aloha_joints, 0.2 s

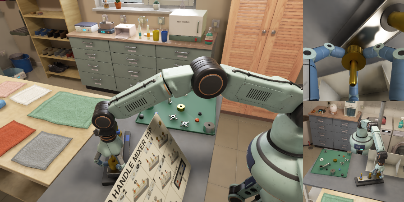R joints -24 58 53 -1 62 167, 615 283 70, 2 3 -100, -80 -60 -4, 37, tips 0 -25 132, 23 14 132, -24 14 132. Torso joints 312. Base. Camera 262 685 738, 32 -75 -59, -93 -36 -5
[-0.419, 1.019, 0.922, -0.017, 1.086, 2.917, 0.26, 0.000, -0.025, 0.132, 0.023, 0.014, 0.132, -0.024, 0.014, 0.132, 0.312, 0.000, 0.000, 0.000]

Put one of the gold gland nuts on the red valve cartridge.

[-0.415, 1.024, 0.916, -0.008, 1.092, 2.892, 0.16, 0.000, -0.017, 0.128, 0.013, 0.008, 0.127, -0.014, 0.008, 0.127, 0.312, 0.000, 0.000, 0.000]
